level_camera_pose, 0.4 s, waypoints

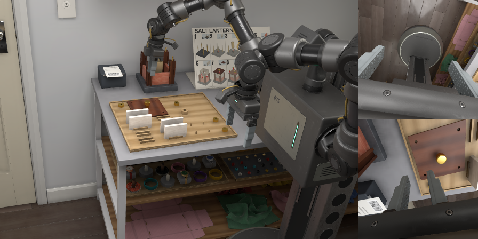R -59 820 1737, -10 99 -3, 33 0 -94, 30. L 226 674 1061, 0 100 0, -33 0 94, 110. Base. Camera 982, 4 52 85, 100 -8 0
R485705684490599497533500406030 L556669515500600500467500594110 B500500500

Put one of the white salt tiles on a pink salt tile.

R475711648479597492534500406030
